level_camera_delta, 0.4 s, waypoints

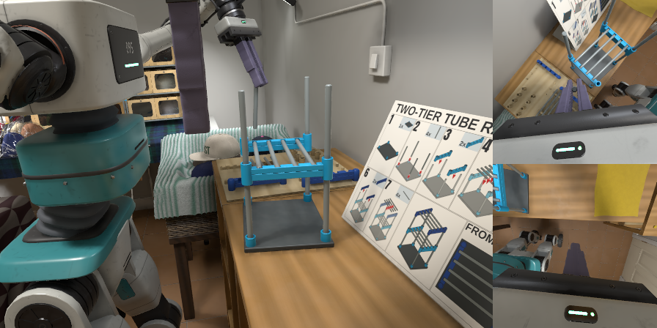R -54 64 338, 0 100 -1, 6 -1 -100, 0. L 31 80 904, 34 90 -26, -57 -2 -82, 11. Base. Camera 406, -2 32 95, 100 6 0

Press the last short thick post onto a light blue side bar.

R500500500500500500501 L461491426496528492489
